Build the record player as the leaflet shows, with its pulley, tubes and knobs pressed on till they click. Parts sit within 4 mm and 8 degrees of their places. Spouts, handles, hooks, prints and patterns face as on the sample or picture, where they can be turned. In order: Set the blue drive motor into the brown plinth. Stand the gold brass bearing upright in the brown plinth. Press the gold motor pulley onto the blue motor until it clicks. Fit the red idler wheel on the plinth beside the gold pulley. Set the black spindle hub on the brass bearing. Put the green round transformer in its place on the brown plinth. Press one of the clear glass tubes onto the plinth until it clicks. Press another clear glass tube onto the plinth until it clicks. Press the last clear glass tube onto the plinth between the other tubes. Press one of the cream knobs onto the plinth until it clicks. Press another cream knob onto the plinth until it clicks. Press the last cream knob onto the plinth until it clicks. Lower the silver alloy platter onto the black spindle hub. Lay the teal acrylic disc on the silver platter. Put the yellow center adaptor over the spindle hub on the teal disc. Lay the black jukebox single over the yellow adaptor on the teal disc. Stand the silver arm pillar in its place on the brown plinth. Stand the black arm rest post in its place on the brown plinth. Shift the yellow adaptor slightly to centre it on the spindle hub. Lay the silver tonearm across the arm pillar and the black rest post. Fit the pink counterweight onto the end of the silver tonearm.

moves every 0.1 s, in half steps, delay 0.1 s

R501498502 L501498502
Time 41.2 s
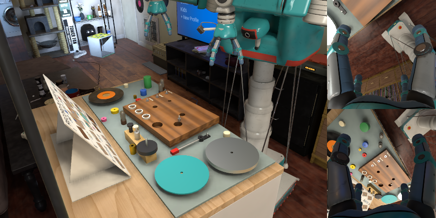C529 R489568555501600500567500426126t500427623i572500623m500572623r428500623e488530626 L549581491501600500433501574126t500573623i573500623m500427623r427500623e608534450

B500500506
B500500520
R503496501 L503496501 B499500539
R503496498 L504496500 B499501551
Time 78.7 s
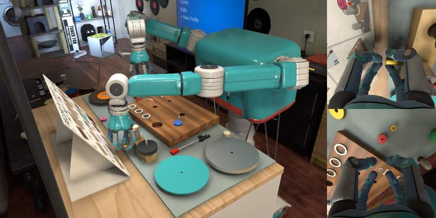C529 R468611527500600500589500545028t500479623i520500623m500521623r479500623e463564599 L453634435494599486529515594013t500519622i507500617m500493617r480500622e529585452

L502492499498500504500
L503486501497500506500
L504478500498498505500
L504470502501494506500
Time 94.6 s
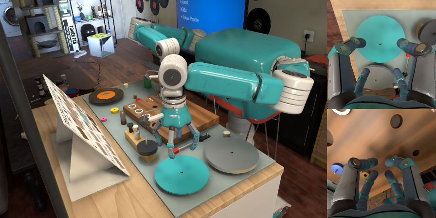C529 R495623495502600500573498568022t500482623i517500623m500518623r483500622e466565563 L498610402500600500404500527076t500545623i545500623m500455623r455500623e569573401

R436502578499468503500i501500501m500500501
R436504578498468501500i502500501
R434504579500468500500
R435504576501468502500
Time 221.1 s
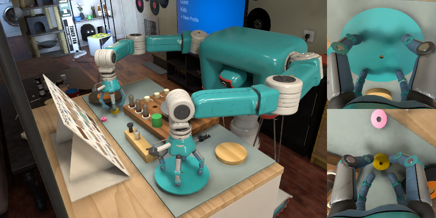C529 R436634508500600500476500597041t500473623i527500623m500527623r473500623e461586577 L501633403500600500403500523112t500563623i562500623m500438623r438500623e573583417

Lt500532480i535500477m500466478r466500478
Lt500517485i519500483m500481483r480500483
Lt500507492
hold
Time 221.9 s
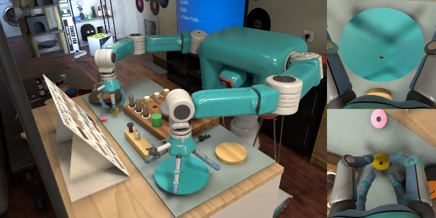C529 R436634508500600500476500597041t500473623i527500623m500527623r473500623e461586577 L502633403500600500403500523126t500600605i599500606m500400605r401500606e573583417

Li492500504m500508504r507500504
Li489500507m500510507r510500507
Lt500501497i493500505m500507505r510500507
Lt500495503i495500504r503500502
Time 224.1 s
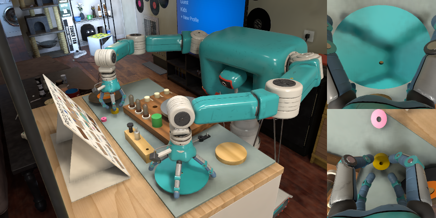C529 R436634508500600500476500597041t500473623i527500623m500527623r473500623e460586577 L502639403500600500403500523126t500593609i592500611m500407610r407500610e573585416

L503502501
L503500501
hold
Lt500496504i496500503m500504503r504500503
Lt500488509i488500508m500512508r512500508
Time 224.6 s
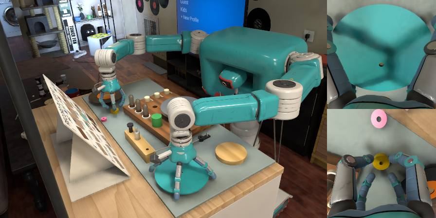C529 R436634508500600500476500597041t500473623i527500623m500527623r473500623e461586577 L502640403500600500403500523126t500593610i592500611m500407610r407500610e573586416

Li489500508
Li498500501
Lt500497501i495500502m500506503r506500503
Lt500494503i489500505m500511505r510500505
Lt500491505i484500508m500515508r514500507
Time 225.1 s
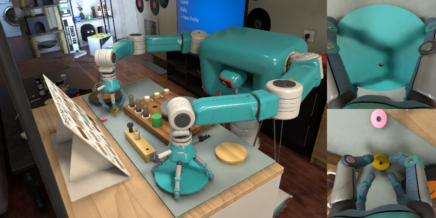C529 R436634508500600500476500597041t500473623i527500623m500527623r473500623e461586577 L502639403500600500403500523126t500586615i587500614m500413614r414500615e573586416

Lm500514507
Lt500491505i486500507
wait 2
L501486502
L501468506
L503442521500496500500
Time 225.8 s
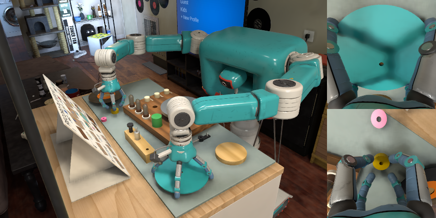C529 R436634508500600500476500597041t500473623i527500623m500527623r473500623e460586577 L502638403500600500403500523126t500585616i585500615m500415615r415500615e573586416

L504426544500490500500
L508432571500486500500
L510450591500482500500
L510462600500480500500
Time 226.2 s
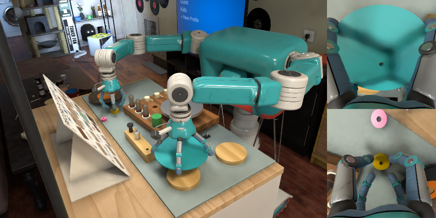C529 R436634508500600500476500597041t500473623i527500623m500527623r473500623e461586577 L503624417500600500401500513126t500585616i585500615m500415615r415500615e575578416

L511468604500478500500e498474508
L509470605501478502500e491476512
L511472604503478501500e488476516
Re500492500 L511472604502478499500e484476521
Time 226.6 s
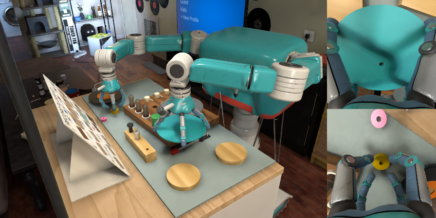C529 R436634508500600500476500597041t500473623i527500623m500527623r473500623e461586577 L505619437499600499400499499126t500585616i585500615m500415615r415500615e575574417

L511472604500478500500e478478526
L512472606500478500500
L511474604502478499500
L508476603502478499500
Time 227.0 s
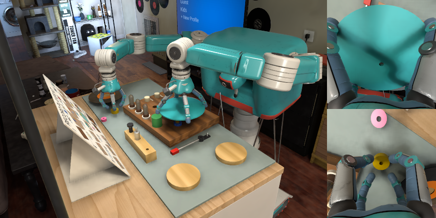C529 R436634508500600500476500597041t500473623i527500623m500527623r473500623e460585577 L507613462500600500402500480126t500585616i585500615m500415615r415500615e568567425

L510486600500480500500
L509508577500484500500
L506528552503490501500i485501507m501513506r513501506
R502498499 L503532526503494501500
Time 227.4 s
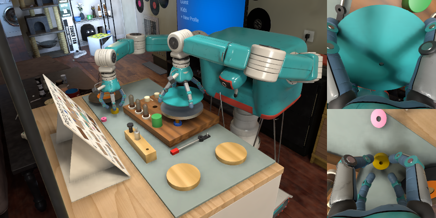C529 R436634508500600500476500597041t500473623i527500623m500527623r473500623e460585577 L509613479500600499405500469126t500585616i585500615m500415615r415500615e564565431

L501524511500498500500
L501512502
hold
L502496499
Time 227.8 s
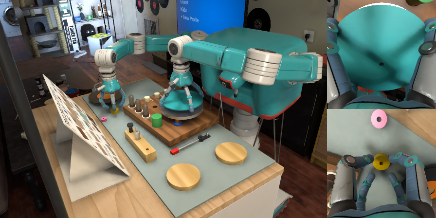C529 R436634508500600500476500597041t500473623i527500623m500527623r473500623e461585577 L509618481500600500405500467126t500585616i585500615m500415615r415500615e562568432

hold
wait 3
L500500500
L499502498
L500506500
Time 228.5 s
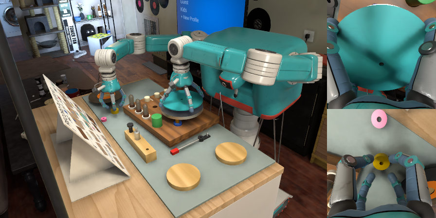C529 R436634508500600500476500597041t500473623i527500623m500527623r473500623e461585577 L508619480500600500405500467126t500585616i585500615m500415615r415500615e562568432

L503508501i485501507m501512506r513501506
L503508501i485501507m501512506r513501506
L502506499i485501507m501512506r513501506
L501508502i485501507m501512506r512501506
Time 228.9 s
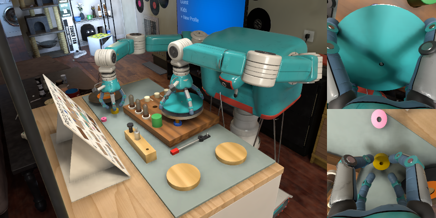C529 R436634508500600500476500597041t500473623i527500623m500527623r473500623e461585577 L508621480500600500405500467126t500585616i585500615m500415615r415500615e562569431

L501508502i485501507m501512506r512501506
L501508502i485501507m501512506r513501506
L503508501i485501507m501512506r513501506
L503508501i485502507m501512506r513502506
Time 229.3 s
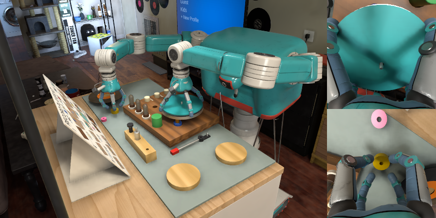C529 R436634508500600500476500597041t500473623i527500623m500527623r473500623e461585577 L508624480500600500405500467126t500585616i585500615m500415615r415500615e562570431

L503506501i485502507m501512506r513502506
Li485502507m501512506r513502507
L500496500i485502507m501512506r513502507
Li485502507m501512506r513502507
Li485502507m501512506r514502507
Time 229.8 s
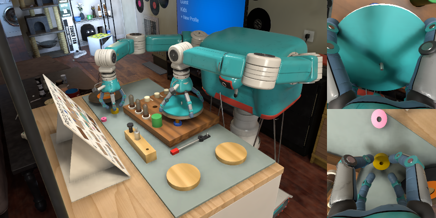C529 R436634508500600500476500597041t500473623i527500623m500527623r473500623e461585577 L508624480500600500405500467126t500585616i585500615m500414615r414500615e562571431

L503498501i485502507m501512506r513502506
Li485502507m501512506r513502506
Li485502507m501512506r513502506
Lt500495502i492501504m501507504r507501504
Lt500499500i499500500m500501500r501500500
Lt500501499i501500499m500499499r499500499
Lt500503498i502500498m500497498r498500498
Lt500504498i504500498m500496498r496500498
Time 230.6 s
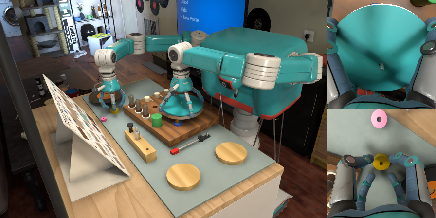C529 R436634508500600500476500597041t500473623i527500623m500527623r473500623e461585577 L508624480500600500405500467126t500586614i587500614m500413614r413500614e562571431

Lt500506495i505500497m500495497r495500497
Lt500504496
Lt500502498
hold
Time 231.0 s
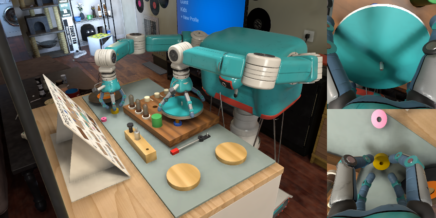C529 R436634508500600500476500597041t500473623i527500623m500527623r473500623e461585577 L508624480500600500405500467126t500592610i591500611m500408611r409500611e562571431

Li501500499
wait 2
R501508502 L501486497i502500499
R501518502 L502474487t500495504i496500503m500504503r504500503
R502520499 L502466462500502500500t500488509i488500508m500512508r512500508
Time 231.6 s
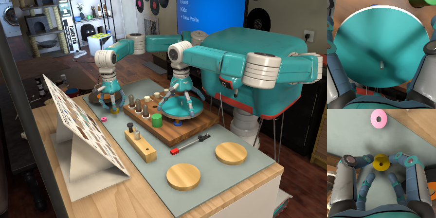C529 R436636508500600500476500597041t500473623i527500623m500527623r473500623e460586577 L508621479500600500405500467126t500591611i591500611m500408611r409500611e562569431

R502514499t500504500i496500500m500496500r504500500 L500466436500506500500t500488509r512500508
R501506502i495500500r505500500 L500472415500506500500t500487508i487500508m500510507r513500508
R501500502t500505500i495500500m500495500r505500500 L501478405500506500500t500496502i496500502m500504502r504500502
Rt500504500i495500500m500495500r505500500 L499482402498506501500t500497501i494500502m500507503r506500502
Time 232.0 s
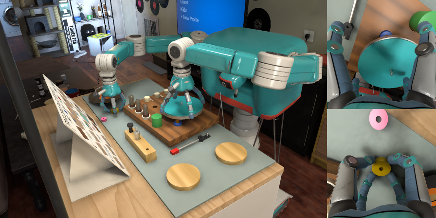C529 R436639508500600500476500597035t500476623i524500623m500524623r476500623e460588577 L508616464500600500404500471126t500577621i578500620m500420619r422500620e567568425

Ri499500500m500495500r501500500 L499484402498506501500t500501500i498500501m500504502r502500501
Rt500502499i495500498m500496498r504500498 L499482402500506500500t500498501m500503502
Rt500507497i489500495m500490495r511500495 L499482402500506500500t500497502i497500503r503500503
Rt500511495i483500493m500485493r517500493 L500484403498506501500t500496502i499500501m500503502r501500501
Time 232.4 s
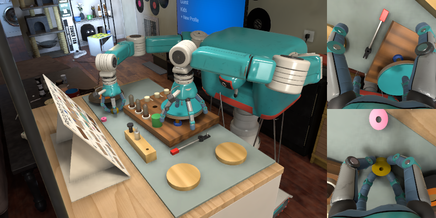C529 R436639508500600500476500597032t500477623i522500623m500522623r477500623e460588577 L508613442500600500403500475126t500576621i576500621m500424621r424500621e575569419

R501498502t500511495i484500493m500485493r517500493 L502484409498506501500t500498501m500501501
Rr516500493 L501486421500506500500t500495502i493500503m500508503r507500503
L500488438500504500500t500499501i498500501m500502501r502500501
L500490459t500495502i493500503m500508503r507500503
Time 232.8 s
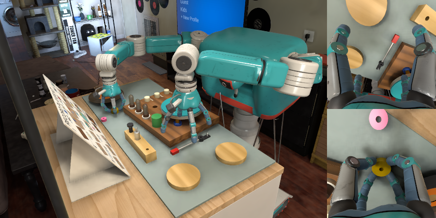C529 R436639508500600500476500597029t500479623i521500623m500521622r479500623e460588577 L508610422500600501402500480126t500571624i571500624m500429623r429500624e579570415

L501494477497502499500t500501500i502500500m500498500r498500500
L502496492t500502499i502500499r498500499
L502496499
hold
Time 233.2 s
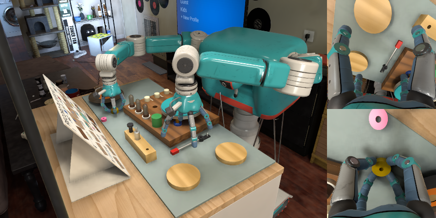C529 R436639508500600500476500597029t500479623i521500623m500521622r479500623e460588577 L508610419500600500402500481126t500572623i572500623m500427624r428500623e579569416

hold
R503482501
R503464501
R503436501
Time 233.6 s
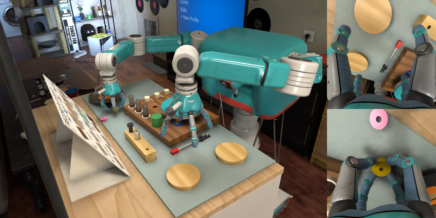C529 R436635508500600500476500597029t500479623i521500623m500521622r479500623e460586577 L508609419500600500402500481126t500573623i572500623m500427623r428500623e579569416

R506414499500498500500
R522404494500494500500
R540408486500490500500
R563428478500486500500
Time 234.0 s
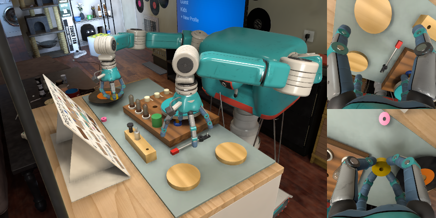C529 R441617507500600500472500596029t500479623i521500623m500521622r479500623e462577575 L508609419500600499402500481126t500573623i572500623m500427623r428500623e579569416

R583450469500482500500
R594470463500478500500e511470475
R597480461500476500500e514468472
R598484463500476500500
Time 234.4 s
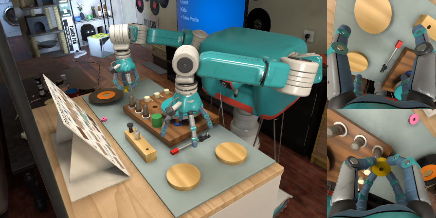C529 R460609499500600500458500591029t500479623i521500623m500521622r479500623e464571570 L508609419500600500402500481126t500573623i572500623m500427623r428500623e579569416

R598484463500476500500
R598484463500476500500
R600484462500478500500
R598484463500478500500
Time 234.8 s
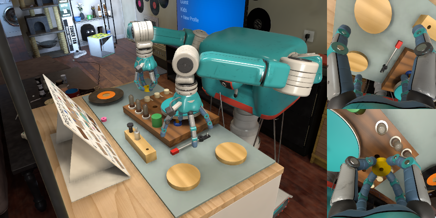C529 R481606490500600500442500582029t500479623i521500623m500521622r479500623e468568560 L508610419500600499402500481126t500573623i572500623m500427623r428500623e579569416

R598486463499476498500
R598492463499476498500
R593502466500478500500
R570522474500484500500
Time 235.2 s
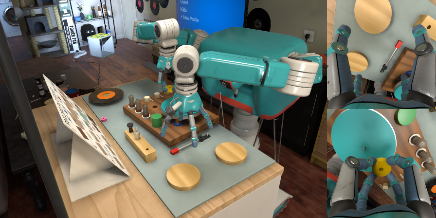C529 R502605482500600500429500570029t500479623i521500623m500521622r479500623e475566548 L508609419500600499402500481126t500573623i572500623m500427623r428500623e579569416

R543540483500490500500
R519538494
R506524499
R503510501
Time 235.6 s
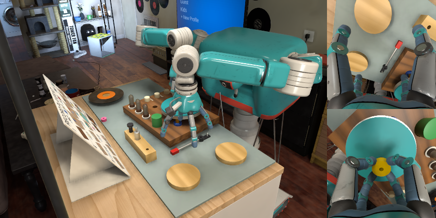C529 R508613480500600500426500567029t500479623i521500623m500521622r479500623e476569544 L508610419500600500402500481126t500573623i572500623m500427623r428500623e579569416

R501502502
hold
Ri484499493m500486494r515499493
hold
R503500501
R503504501
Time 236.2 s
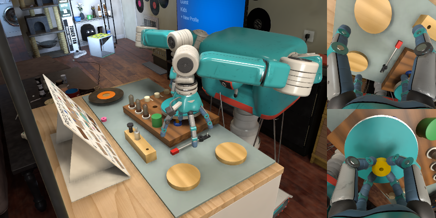C529 R508614480500600500426500567029t500479622i521500623m500521622r479500622e476570544 L508609419500600500402500481126t500573623i572500623m500427623r428500623e579569416

R503506501
R500506500
R500506500
R501506502
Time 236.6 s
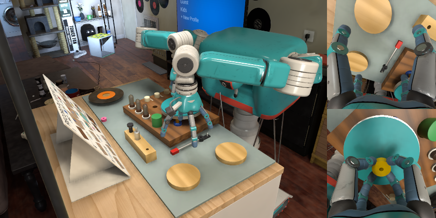C529 R508616480500600500426500567029t500479622i521500623m500521622r479500622e476572544 L508609419500600500402500481126t500573623i572500623m500427623r428500623e579569416

R503506501i484499492r515499493
R501506502i484499492r515499493
R501506502i484499493r515499493
R500506500i485499493r515499493
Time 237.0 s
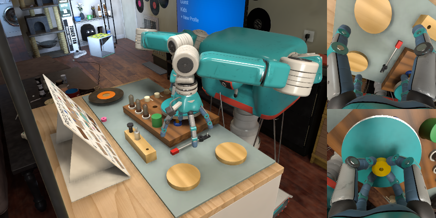C529 R508617480500600500426500567029t500479622i521500622m500521622r479500622e476572544 L508609419500600500402500481126t500573623i572500623m500427623r428500623e579569416

R502508499i485499493r515499493
R503506501i485499493r515499493
R501502502i485499493r515499493
Ri485499493r515499493
